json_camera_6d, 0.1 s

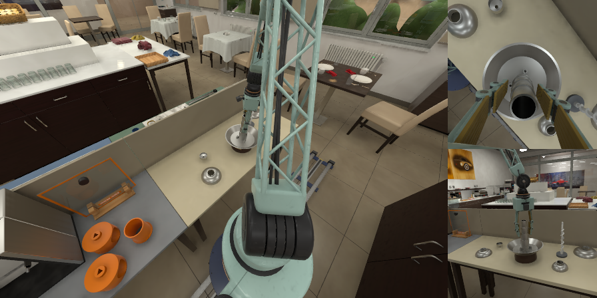R 140 -160 1019, -8 65 76, 6 -76 65, 72. Camera 1628, 0 -66 -76
{"arm": {"position": [0.140, -0.160, 1.019], "rotation": [-0.995, -0.097, -0.020, 0.060, -0.757, 0.651], "gripper": 0.072}}

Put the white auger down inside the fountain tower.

{"arm": {"position": [0.140, -0.193, 0.981], "rotation": [-0.995, -0.097, -0.020, 0.060, -0.755, 0.653], "gripper": 0.072}}
